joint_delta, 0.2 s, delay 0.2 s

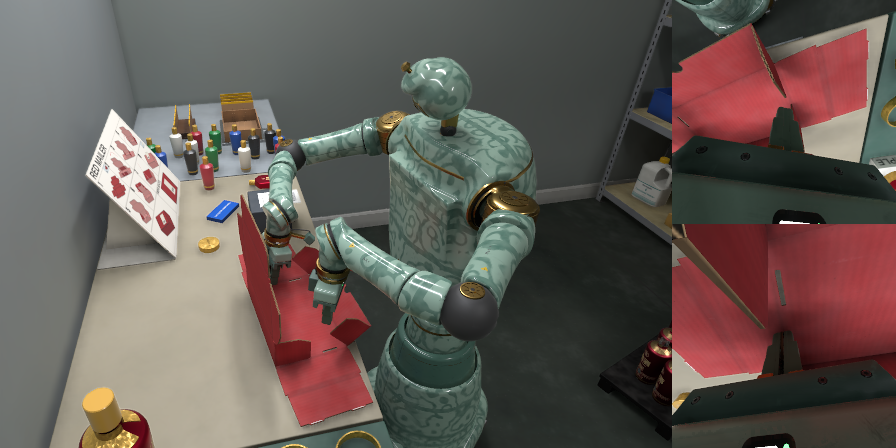R joints 79 32 -85 104 97 -103 103, 481 -119 17, 16 1 -99, -1 100 1, 3. L joints 98 44 -92 116 119 -103 68, 439 165 115, 8 -4 -100, 60 80 2, 0. Torso joints 335. Base. Camera 731 879 875, -33 -76 -56, -92 39 1

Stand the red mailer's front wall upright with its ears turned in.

R491500498496488508501497 L506514501554558459394501 B500500500
